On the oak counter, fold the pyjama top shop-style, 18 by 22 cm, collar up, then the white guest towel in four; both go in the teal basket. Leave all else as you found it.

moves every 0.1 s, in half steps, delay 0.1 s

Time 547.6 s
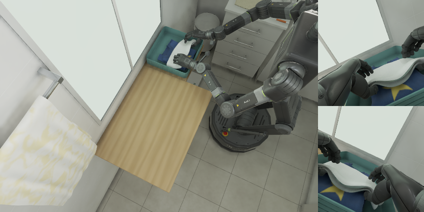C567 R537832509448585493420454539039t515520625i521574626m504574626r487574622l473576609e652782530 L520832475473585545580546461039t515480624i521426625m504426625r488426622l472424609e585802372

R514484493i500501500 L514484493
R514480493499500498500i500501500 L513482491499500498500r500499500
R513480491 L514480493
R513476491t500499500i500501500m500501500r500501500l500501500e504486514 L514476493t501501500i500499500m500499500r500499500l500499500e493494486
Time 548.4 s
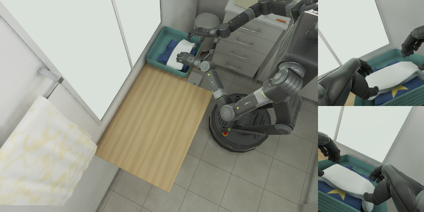C567 R542823506448585493420455539043t514518625i521576626m504576626r487577622l473579609e655777535 L525823472473585545580546461044t515482624i521424626m504424625r488423622l472421609e584801366

R516462487502500506500 L515464483502500506500
R517464486504500507500t500498500r500501500l500501500 L515464483503500508500t500501500r500499500l500499500
R519466485504500507500t500499500l500501500 L515466483504502507500
R519466485503500508500t500499500i500501500m500501500r500501500l500501500e513494508 L516466477504502507500t500501500i500499500m500499500r500499500l500499500
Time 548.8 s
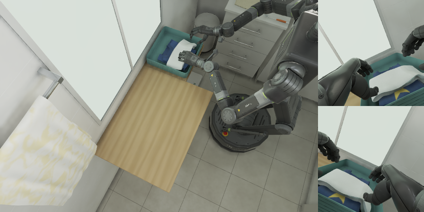C567 R545816504444583496422450538046t515516625i521577626m504577626r487578622l473580609e658777537 L528816469469583547578550462045t515483624i521423626m504423625r488422622l472420609e585801362

R519466482503500508500 L517466474504500509500t500501500
R520466479504500509500t500499500r500501500l500501500 L516468470504500509500t500501500i500499500r500499500
R523468477505500511500 L517466467505500511500t500501500
R522466476505500511500t500499500i500501500m500501500r500501500 L517466464505500511500t500501500i500499500m500499500r500499500l500499500e512496461
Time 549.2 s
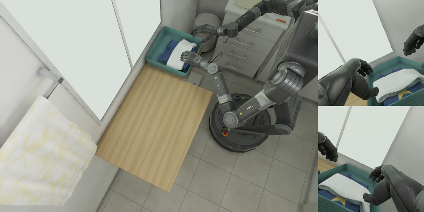C567 R549809501439579498426444537047t515516625i521578626m504578626r487579622l473581609e661777538 L531809464465579550574556463047t515484624i521422626m504422626r487422622l472420609e587801357

R523466473506500513500 L518466462507500510500e514494457
R524466472506500513500t500499500i500501500r500501500l500501500 L518466459506500513500t500501500i500499500r500499500l500499500e518494454
R523468470506500513500 L519468456507500514500
R519474475505500511500 L514474464505500511500
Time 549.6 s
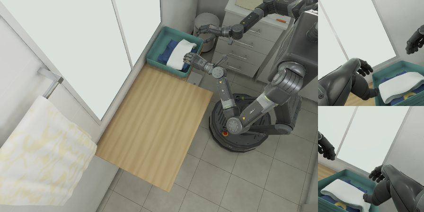C567 R553802495433574501431436534049t515515625i521579626m504579626r487579622l473581609e663778537 L534802456458574553569564466049t515485624i521421625m504421626r487421622l472419609e590800348

L508486483
R503496498 L502494496501500502500
hold
hold
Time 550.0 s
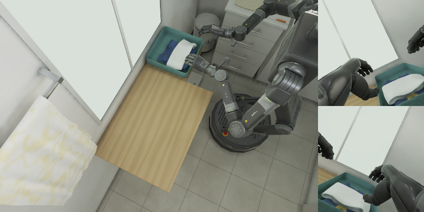C567 R555800493430571502433433533049t515515625i521579626m504579626r487580622l473582609e664780537 L535800452455571555567567467049t515485624i521421625m504421626r487420622l473419609e593799343

hold
hold
L500500500
R500500500 L500502500
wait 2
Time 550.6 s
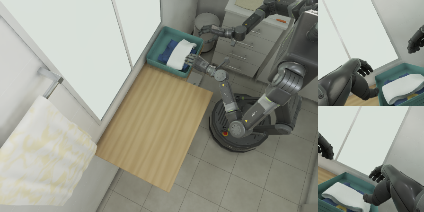C567 R555800493430571502433433533049t515515625i521579626m504579626r487580622l473582609e664780537 L535800452455571555567567467049t515485624i521421625m504421626r487420622l473419609e593800343

hold
B500501500
B500505500
B500510500
B500515500
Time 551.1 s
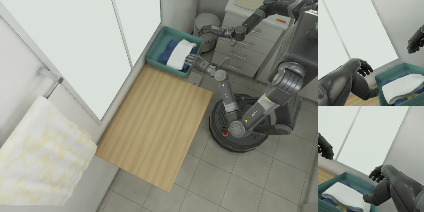C567 R555800493430571502433433533049t515515625i521579626m504579626r487580622l473582609e664780536 L535800452455571554566567467049t515485624i521421625m504421626r487420622l473419609e593800342

B500520500
B500525500
B499530500
B499535501
